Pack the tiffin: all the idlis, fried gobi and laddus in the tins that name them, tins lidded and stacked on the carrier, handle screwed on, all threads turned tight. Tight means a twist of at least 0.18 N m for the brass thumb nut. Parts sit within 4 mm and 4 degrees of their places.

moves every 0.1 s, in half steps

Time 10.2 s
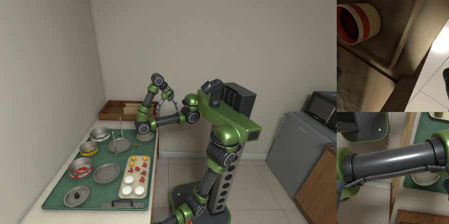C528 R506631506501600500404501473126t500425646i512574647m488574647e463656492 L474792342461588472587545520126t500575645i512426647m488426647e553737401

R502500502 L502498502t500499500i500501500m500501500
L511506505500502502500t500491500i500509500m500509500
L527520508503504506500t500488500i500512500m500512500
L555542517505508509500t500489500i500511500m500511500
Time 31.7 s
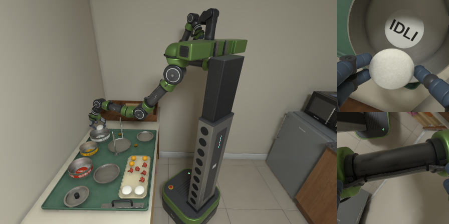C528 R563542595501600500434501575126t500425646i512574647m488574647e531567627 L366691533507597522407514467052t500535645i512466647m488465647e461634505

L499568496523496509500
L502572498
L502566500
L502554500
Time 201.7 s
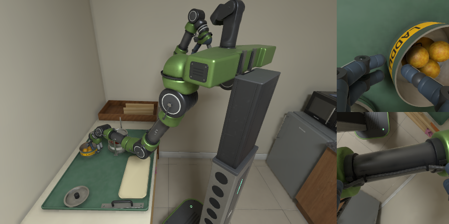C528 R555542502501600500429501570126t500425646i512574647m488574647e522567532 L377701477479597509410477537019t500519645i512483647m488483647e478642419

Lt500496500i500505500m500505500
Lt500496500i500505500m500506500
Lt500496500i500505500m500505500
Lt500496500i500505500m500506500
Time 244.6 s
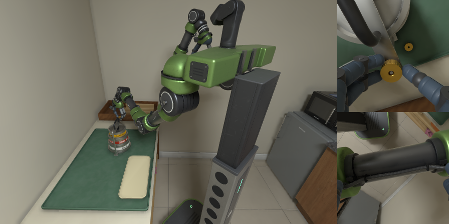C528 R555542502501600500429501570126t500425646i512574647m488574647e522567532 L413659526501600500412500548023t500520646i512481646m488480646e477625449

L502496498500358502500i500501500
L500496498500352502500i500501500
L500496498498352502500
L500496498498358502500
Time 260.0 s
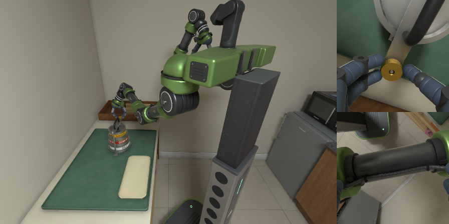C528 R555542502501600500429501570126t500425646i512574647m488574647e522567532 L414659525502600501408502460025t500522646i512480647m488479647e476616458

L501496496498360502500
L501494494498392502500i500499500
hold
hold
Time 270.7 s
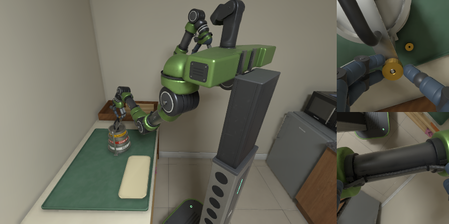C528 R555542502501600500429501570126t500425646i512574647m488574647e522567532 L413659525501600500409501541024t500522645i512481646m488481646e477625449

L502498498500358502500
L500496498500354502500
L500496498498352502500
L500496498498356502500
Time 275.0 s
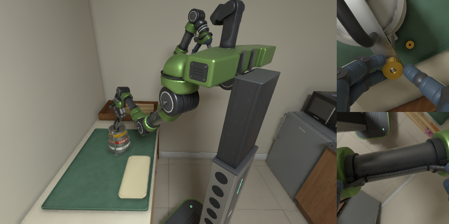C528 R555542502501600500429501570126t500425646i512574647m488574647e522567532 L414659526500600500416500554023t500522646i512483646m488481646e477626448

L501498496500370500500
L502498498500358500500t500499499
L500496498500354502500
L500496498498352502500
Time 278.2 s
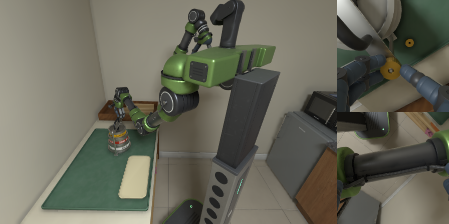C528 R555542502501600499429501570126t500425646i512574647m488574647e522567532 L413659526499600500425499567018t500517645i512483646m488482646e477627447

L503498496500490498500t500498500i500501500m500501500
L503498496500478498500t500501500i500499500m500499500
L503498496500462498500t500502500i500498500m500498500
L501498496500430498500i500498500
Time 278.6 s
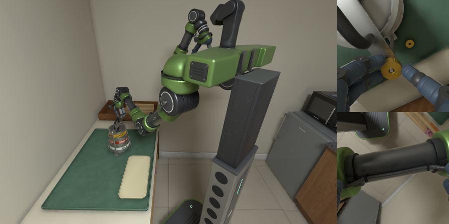C528 R555542502501600500429501570126t500425646i512574647m488574647e522567532 L413659526500600500420500560021t500520646i512482646m488481646e477626448

L501498496500398498500
L501498496500372500500m500501500
L501498496498358500500m500501500
L502498498498352502500t500500499
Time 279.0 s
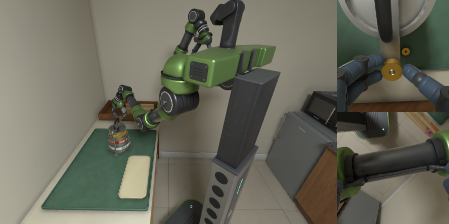C528 R555542502501600500429501570126t500425646i512574647m488574647e522567532 L413659525502600500400502507023t500521646i512481646m488480646e477621453

L500496498498352502500
L500496498498356502500
L499494496498362502500
L501494494498392502500
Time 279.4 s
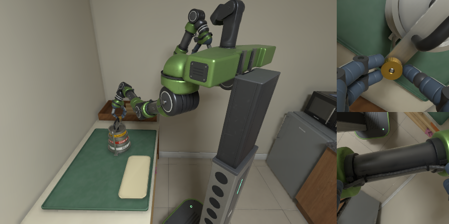C528 R555542502501600500429501570126t500425646i512574647m488574647e522567532 L413659526502600501422502437023t500521645i512481646m488480647e473607463

L501494492498432502500
hold
Li500501500
hold
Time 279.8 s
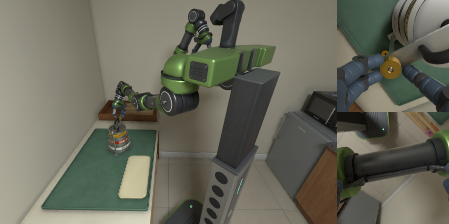C528 R555542502501600500429501570126t500425646i512574647m488574647e522567532 L413659525500600500444501417023t500521645i512480646m488480647e470598466

hold
L503498496500504500500i500501500
L503498496498510500500t500496501i500499500
L503498496498520500500
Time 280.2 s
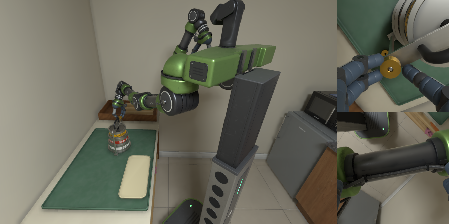C528 R555542502501600500429501570126t500425646i512574647m488574647e522567532 L413659525500600500443500418023t500520645i512480647m488480647e470598466

L503498496500536500500t500496500
L502500498500570500500t500499500i500501500
L502500498502604500500t500496498i500504499m500503499
L502500498500630500500t500493497i500506498m500506498
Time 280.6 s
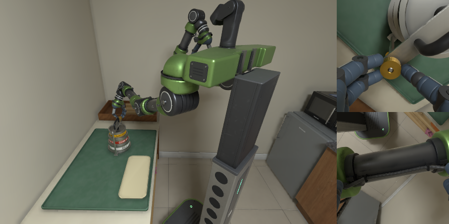C528 R555542502501600499429501570126t500425646i512574647m488574647e522567532 L413659526501600500422501437021t500518646i512480647m488480646e473606463

L502498498500642502500t500491496i500507498m500507498
L502498498500646502500
L502496498500648502500i500504499
L504496497502650502500
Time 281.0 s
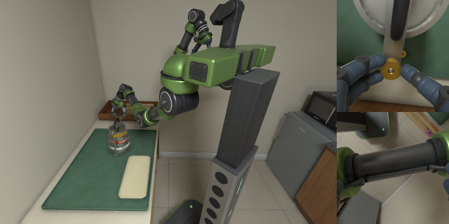C528 R555542502501600499429501570126t500425646i512574647m488574647e522567532 L413659526501600499400502506018t500518645i512483646m488482646e477621454

L504496497502642502500
L502496498504606501500
L502496498504564501500
hold
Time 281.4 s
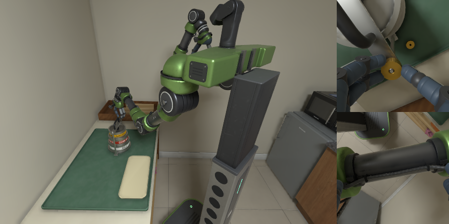C528 R555542502501600499429501570126t500425646i512574647m488574647e522567532 L413659526500600499422501563019t500518645i512483646m488482646e477626448

hold
L504496497500504500500
hold
hold
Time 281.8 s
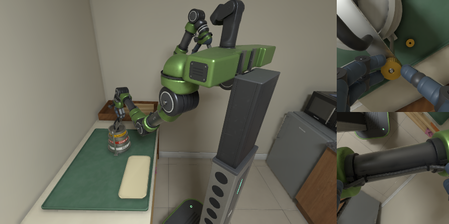C528 R555542502501600499429501570126t500425646i512574647m488574647e522567532 L413659526500600500426500567019t500518645i512483646m488482646e477627447

L503498496500496500500t500493498i500502500m500503499
L501498496500490498500t500498500i500501500m500501500
L501498496500478498500t500501500i500499500m500499500
L501498496500462498500t500501500i500498500m500498500
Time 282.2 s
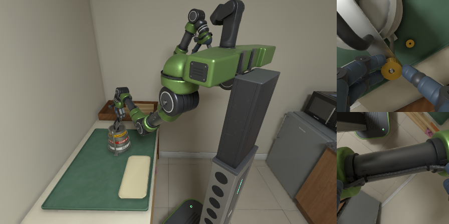C528 R555542502501600499429501570126t500425646i512574647m488574647e522567532 L413659526500600500423500564020t500519646i512483646m488482646e477626447

L501498496500430500500m500499500
L501498496500396500500i500499500
L502498498500370500500
L502498498500358502500
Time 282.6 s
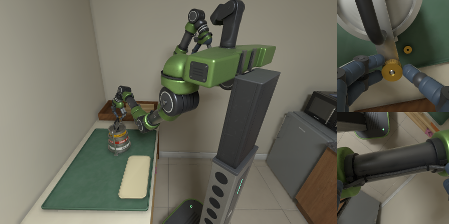C528 R555542502501600500429501570126t500425646i512574647m488574647e522567532 L413659525501600500403501525023t500521646i512481646m488480646e477623451

L502496498498352502500t500499499
L502496498499352504500
L501494496498358502500
L499496496499366504500
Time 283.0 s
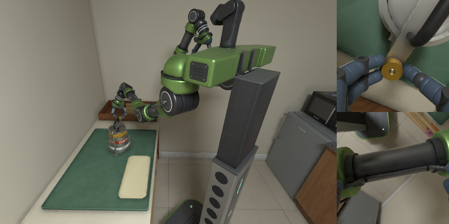C528 R555542502501600500429501570126t500425646i512574647m488574647e522567532 L414659526501600500412501452023t500520645i512481646m488480646e475611461

L501494494498392502500
L501494494498430502500
hold
hold
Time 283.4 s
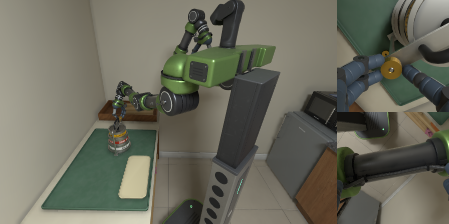C528 R555542502501600500429501570126t500425646i512574647m488574647e522567532 L413659526500600500443500418022t500520645i512481646m488480646e470597467

hold
Li500501499
Lt500501501i500499500
L501498494500502500500t500497501m500505501
L503500494500506500500i500499501m500505500
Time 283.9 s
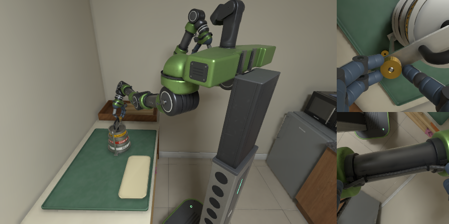C528 R555542502501600500429501570126t500425646i512574647m488574647e522567532 L413659526500600500445500417023t500520645i512480646m488481647e470596467

L503500494500516500500t500495500i500499501m500505500
L503500494500528500500t500499499m500503499
L501500496502556500500t500496498i500503499m500505498
L501500496502592500500t500493497i500506498m500508497
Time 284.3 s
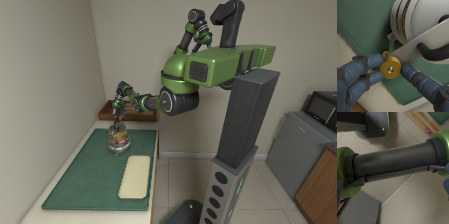C528 R555542502501600499429501570126t500425646i512574647m488574647e522567532 L413659526500600500435500424020t500518645i512479647m488482647e471601465

L501498496500620500500t500492497i500506498m500508497
L501498496500638502500t500492497
L501498496500646502500
L501498496500650502500
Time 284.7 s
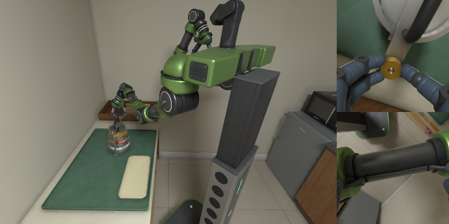C528 R555542502501600499429501570126t500425646i512574647m488574647e522567532 L413659526501600500402501479018t500518645i512482646m488483647e476617457

L503498496500652502500
L503498496502650502500
L501498496503624504500
L501496496503582504500
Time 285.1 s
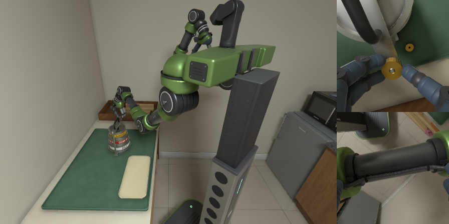C528 R555542502501600499429501570126t500425646i512574647m488574647e522567532 L413659526501600499415501552018t500519645i512483646m488484646e477625449

hold
hold
hold
hold
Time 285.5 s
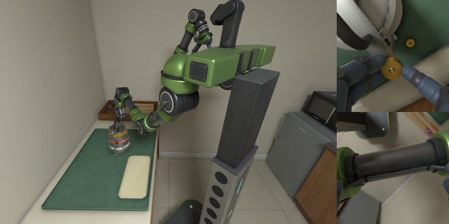C528 R556542502501600499429501570126t500425646i512574647m488574647e522567532 L413659526499600500425500567018t500519645i512483646m488484646e477627447

Li500501499m500506498
L501498494500496498500t500496499i500501500m500503499
L501498494500490498500t500501500i500499500m500499500
L499498494500478498500t500502500i500499500m500498500
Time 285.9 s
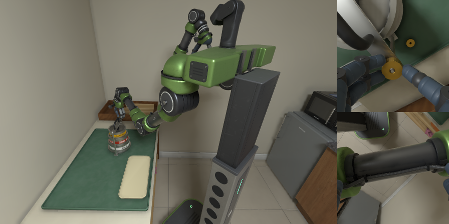C528 R556542502501600499429501570126t500425646i512574647m488574647e522567532 L413659526500600500424500565021t500520645i512482646m488483646e477627447

L499498496500462500500i500498500
L501498496500430500500i500499500
L502498498500398500500
L502498498500372500500i500501500
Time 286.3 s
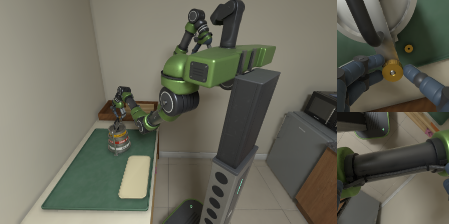C528 R555542502501600500429501570126t500425646i512574647m488574647e522567532 L413659525501600500406501534023t500521645i512481646m488481647e477625449

L502498498500358502500
L500496498500352502500
L500496498499352504500t500499500
L499494496498356502500
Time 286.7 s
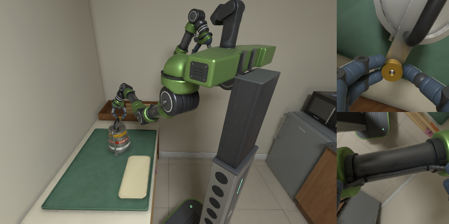C528 R555542502501600500429501570126t500425646i512574647m488574647e522567532 L414660525501600501408502460023t500521645i512482646m488481647e476616458

L499496496498362502500m500502500
L499494494498392502500m500501500
L501494492498432502500
hold
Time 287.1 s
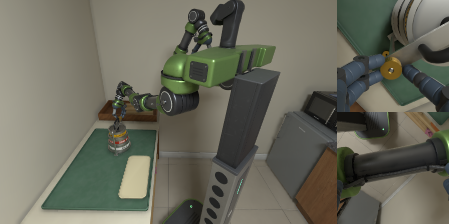C528 R555542502501600499429501570126t500425646i512574647m488574647e522567532 L413659526500600500442500419023t500521645i512481646m488481647e471599466

hold
Lm500502499
hold
L501498496t500499500i500499500m500502499
